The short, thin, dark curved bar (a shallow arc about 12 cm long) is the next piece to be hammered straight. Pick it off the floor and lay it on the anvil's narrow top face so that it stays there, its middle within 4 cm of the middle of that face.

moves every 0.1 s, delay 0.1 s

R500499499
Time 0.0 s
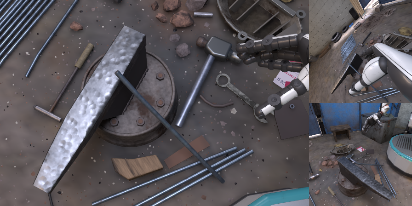C573 R552655312411540481495534594136t521485675i530648677m506649678r482650673l460647646e609524258

Ri499500500m500498500
Ri497500500m500473498r500485502l500497502
Ri494500500m501437479r501441491l502469509
Ri493500499m502423446r502416458l509424494
Rm503445439r503430424l510414454
Rm502477457r501468434l506445436
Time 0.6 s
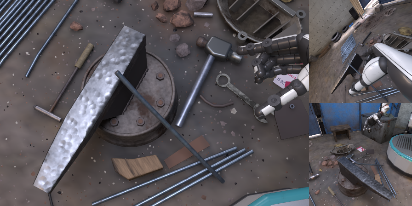C573 R552655311411540480495534594103t521484675i523646677m507573640r484573647l466588650e609524258

Rm501495484r501494466l501486451
Rm500498491r501500492l500501478
Ri499501500m500500493r501500497l501502491
R501503502502500499500t500506501i500496500
R503509505504501497500t500511501i500490500
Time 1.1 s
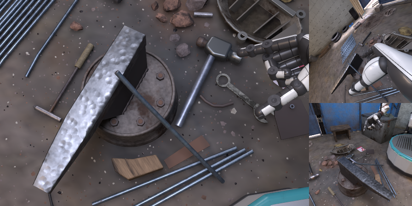C573 R552655312411541481495534594097t521484675i521644678m509562606r486557594l469555586e609524258

R505517509507503496500t500513501i500488500
R506523512509504495500t500513500i500489500
R506531513510504493500t500512500i500488500
R507538515511504492500t500512500i500488500
R507543516512504492500t500513500i500489500
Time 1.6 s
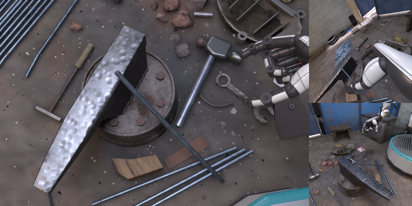C573 R555668318415551492502520598067t522505676i522624678m509562605r486557594l470556585e609531264

R507545515511505492500t500512500i500488495
R507547514510505493500t500510499i500488488
R506548513509504493500t500509494i501488481
R505549512508503493500t500510487i502490484
R505549511507502493500t501509484i502490491
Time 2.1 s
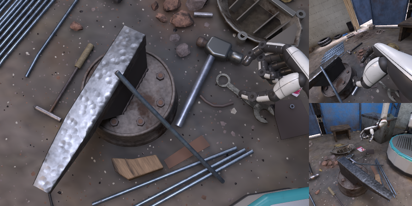C573 R559694327422563506509501600038t522523673i522603662m509562605r486557594l470556585e608553277

R505549509505502494500t500503491i501496497
R505550508503502493500t501505490i500496499
R504550506502501493500t501510494i500497500
R503548505500500493500t500503501i501497499
R502545504498499494500t500509500i502489496m500500497r500501497l501500497
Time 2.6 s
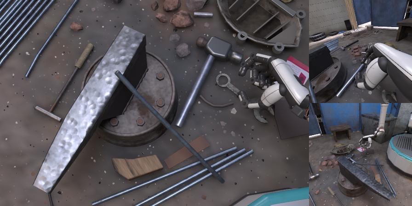C573 R562722332430570511509494599021t523535656i524595657m509562605r486557594l470556585e607578282

R502539503497499494500t500500498i500499500m500500501r500501500l501500500
R502532501497499494500t501500496m500500501r500500501l500500501
R502525499497499495500t501498498
R501515499498499497500t501503498i500498499
R501506500t501512496i501489496m500500496r500501497l501500497
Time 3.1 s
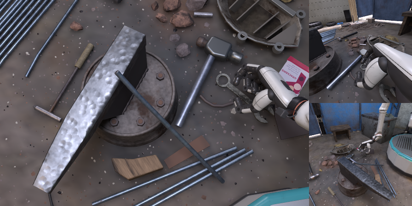C573 R563741332435576504506499600019t524537655i524593656m509562605r486557594l469556585e606593282

Rt501503500i500501500m500500501r500501500l501500500
Rm500500501r500500501
Ri499506502
hold
hold
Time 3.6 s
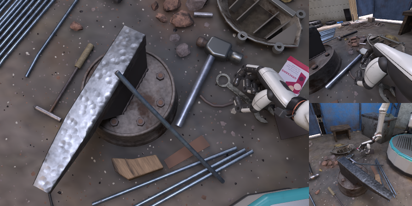C573 R563742332436577504505499600015t525541654i524593656m509562605r486557594l470556585e606594282

R500498499
hold
hold
R499500500500500499500
R496504500499500497500
R492509499499500494500
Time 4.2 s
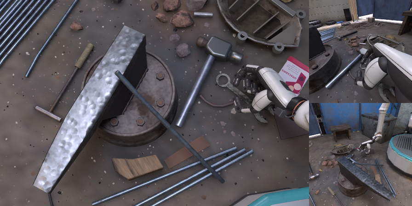C573 R563742332436577504506499600015t525540654i524593656m509562605r486557594l470556585e605594282

R489515498500501490500
R487519497500501488500
R486522497499501487500
R486524498499501487500
R487525498499501488500
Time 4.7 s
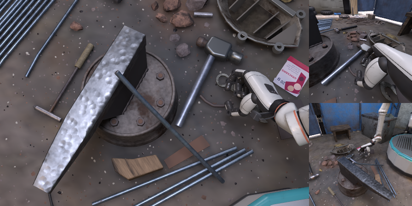C573 R558751331450587503506501600015t525540654i524593656m509562605r486557594l470556585e593596282

R489526498500500490500
R492524499500500492500
R495521499500501494500
R497517500
R499515499
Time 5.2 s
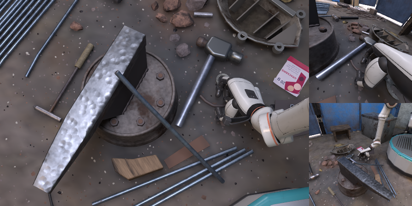C573 R554765330465594501507501600015t525540654i524593656m509562605r486557594l470556585e582605279

R500512500501500499500
R500508500
R500504500
Rt499500501
Rt499500501
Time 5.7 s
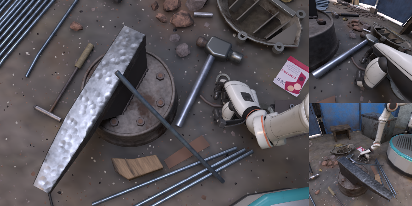C573 R553771330467594502507501600016t525540654i525593655m509561605r486557594l470556585e581611277

Ri500501501
Rt499504501i500499501
R500500499t499505501i500497501
R500499499i500496501
R500499499i500495500
Rt500502500i500496500
Rt500502500
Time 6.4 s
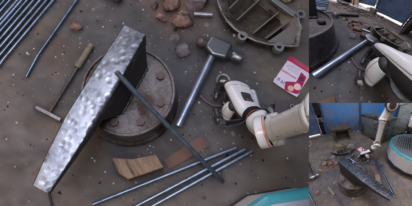C573 R553771330467594502507501600010t524544655i525590656m509561605r486557594l470556585e581610277

Rt500502498i500496498r500500499l500500499
Rt501511495i502488494m500500497r500500496l500500497
Rt502519491i504480490m500500495l501500496
Rt503520491i504481490r500500496l501501496
Rt499497502i499502503m500501503r500500503l500500502
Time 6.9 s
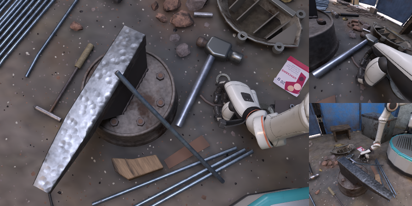C573 R553771330467594502507501600000t525551652i527580653m509561601r486557590l470556581e581610277

Rt500504498i499498500m500500501r500501500l500500501
Rt500507497i499494498m500500496r500501496l500501497
Rt500506498i500495498m500500495r500500496l501501496
Rt500508497i501492497m500500495r500500496l501501497
Rt501509497i502491497m500500496r500501496l501501497
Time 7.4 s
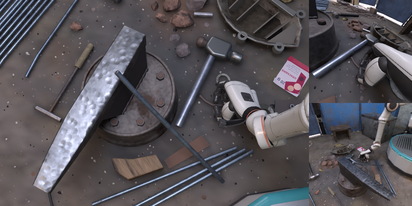C573 R553771330467594502507501600000t525552653i526579654m509562598r486557587l470557579e581610277

Rm500500496l500501497
Rt501510497i502491496m500500496r499501496l500501497
Rt501511496i502489495m500500496r499501496l500501497
Rt501514494i502487493m500501496l500501497
Rt501516492i502485491r500502498
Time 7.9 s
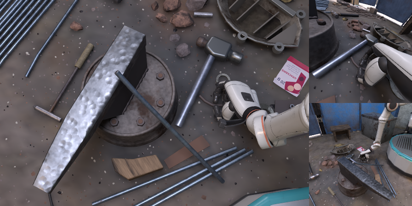C573 R553770330467594502507501600000t525553654i527579656m509562592r486559581l469559574e581610277

Rt501518491i502483490m500502498r500502498
R500497500t503521489i504481488l500500499
R500492500t503523487i504479486
R500486500500500501500t503521488i503480487r499501499
R500482500500500502500t502517491i503483490m500501498r499502498l500501499
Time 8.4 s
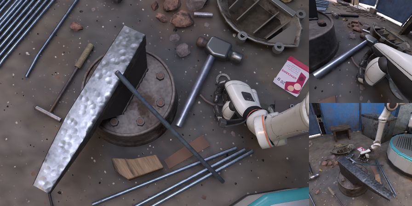C573 R553769330467594502507501600000t525553654i526579656m509564589r486560579l469559572e581609278

R500477501501500503500t501512494i502487493m500501497l500501498
R500473501500500504500t501513493i500487492m500500499r500501499l500500499
R501470500500500506500t502515492i497484490
R500469500500499508500t504518490i503482488m500499502r500500501l501499501
R500471500500499509500t504520489i504480487
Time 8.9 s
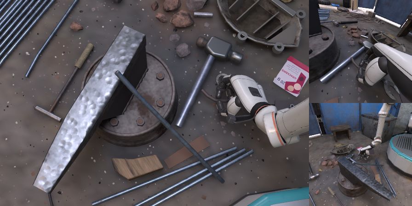C573 R553755330460591503508500600000t524553654i528579657m509564587r486562578l468560571e583598280

R501476500500500509500t504523487i503478485
R500486499
hold
R500499500500499501500
hold
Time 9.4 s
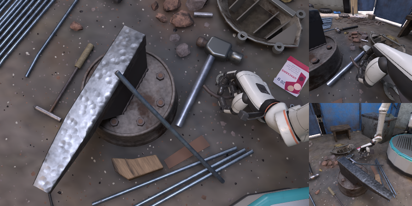C573 R553747330452587503507501600000t524553654i527579656m509564589r486562579l468559572e587591282

R500499500500500501500
hold
hold
R500489501502499502500
R499479501504499504500
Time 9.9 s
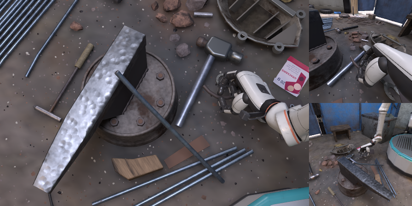C573 R553747330450587503507501600000t524553654i527579656m509564589r486562579l468559572e588591282

R498470501506499505500
R497465501508498506500
R495459502510497507500
R493453501511496508500
R490450501512495508500
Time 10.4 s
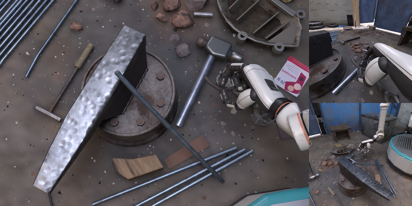C573 R550728332442580514504486599000t524553654i527579656m509564589r486562579l468559572e591582282

R488450501512494508500
R484450500513493507500
R481452499513493506500
R476454499513492505500
R470456498514491504500
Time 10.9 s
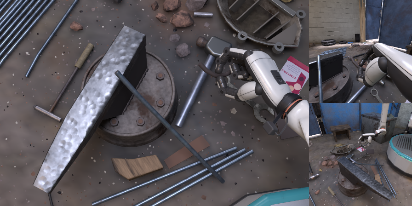C573 R542701332433570524496464593000t524553654i527579656m509564589r486562579l468559572e591570281

R465461497513489501500
R460465496511488499500
R456470496509486498500t505523487
R453475496507484497500
R453481496505483496500
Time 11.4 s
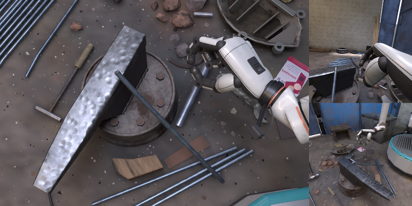C573 R521682331429566523475446581000t524553654i527579656m509564589r486562579l468559572e582559277

R452485495502483495500
R454491495500483494500
R457494496499483494500
R459497496498483493500
R461498496497484492500
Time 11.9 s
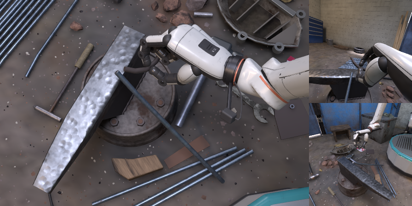C573 R495678327432573501446449567000t524553654i527579656m509564589r486562579l468559572e573554273

R463501497496485491500
R466503496497486490500
R469505496498486489500
R473506497498487487500
R478507498499489487500
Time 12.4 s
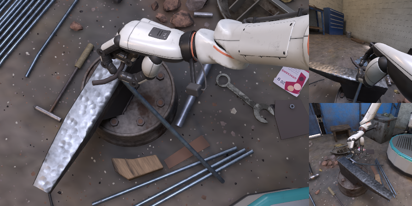C573 R477681324450584478421466551000t524553654i527579656m509564589r486562579l468559572e564557270

R481508497500491487500
R484509498500492487500t506523487
R486510498500492488500
R488512498500493489500
R490514498501494490500
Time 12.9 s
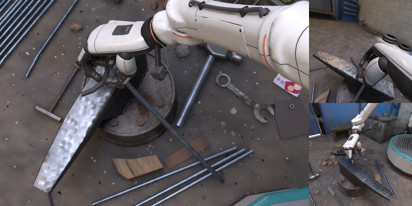C573 R469687322475592469408487536000t524553654i527579656m509564589r486562579l468559572e557564269

R492518499501496492500
R494522499501497494500
R496523499500498496500
R497521499500499498500
R499517499501499499500
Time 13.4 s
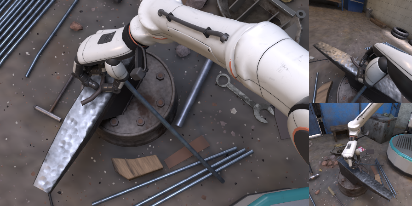C573 R466699321490594467404500529000t524553654i527579656m509564589r486562579l468559572e552578268

R500514499
R500510500
R500508500
R500504500
hold
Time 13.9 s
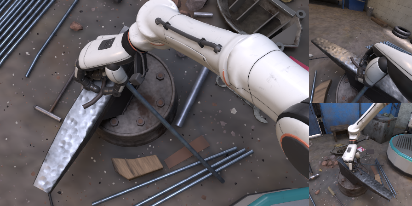C573 R466705321490594468404500528000t525553654i527578656m509564589r486562579l468559572e551585268

hold
R501502499t503512495i502489494
R501501499t499500500i500499500
R501499499t500499500i500501500
R501498498t500498500i500502500
R501495498t500498500i500503500
R501490498500500501500t500497500i499503500
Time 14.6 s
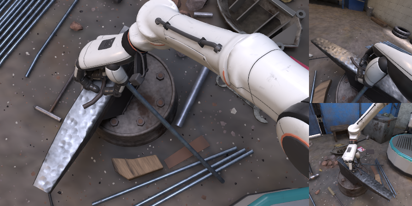C573 R466705321490594468404500529000t525551654i527580656m509564589r486562579l468559572e551584268

R502483498501501502500t500492500i499509500m500499506r500498505l501498505
R505478497501501504500t499486502i498514500m500499508l501498504
R507474494501501507500t498483503i497517500m500499508r500497510l501497508
R509472491501501510500t495483510i496517509m500500509r500500506l501499504
R512471488502502512500t497490508m500500508r500501505
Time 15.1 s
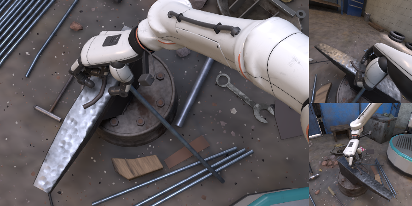C573 R468695319482594470405491530024t524535657i524598657m509562597r486559587l469556578e553572268

R514472487502502514500t498495505m500499506r500500503l501500502
R515473486502502515500m500499503
R516475485501502516500r500499502l500500502
R516476484501502517500r500499502l500500503
R516479484501502517500
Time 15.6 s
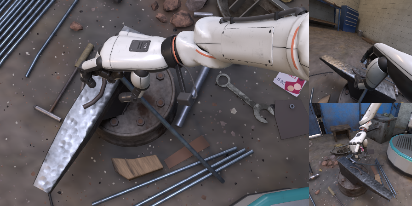C573 R474680313456587477413465534035t521527664i522606665m509561605r486559591l469556582e560555267

R515481485502502517500t501500500r500499502
R514483487501502516500l501500501
R513485488501501515500
R511486489501501513500
R509489490500501511500
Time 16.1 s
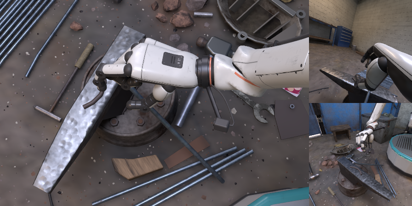C573 R481670306433572484428440535035t522527664i522606665m509561605r486557594l470556584e566552269

R507492491500500509500
R504496495500499506500
hold
R500499499
hold
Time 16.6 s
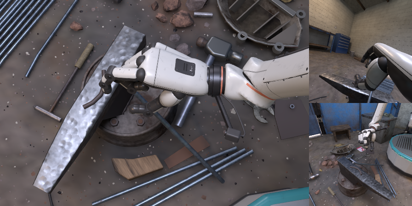C573 R483667304425565485435433535035t522527664i522606665m509561605r486557594l470556584e568553271

hold
hold
hold
hold
hold
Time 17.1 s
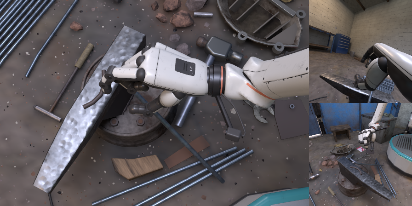C573 R483666304425565485435433535035t522527664i522606665m509561605r486557594l470556584e568554271

hold
hold
hold
hold
hold
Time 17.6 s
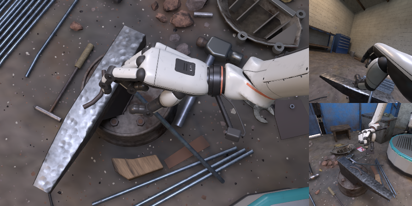C573 R483666304425565485435433535035t522527664i522606665m509561605r486557594l470556584e568554271

done
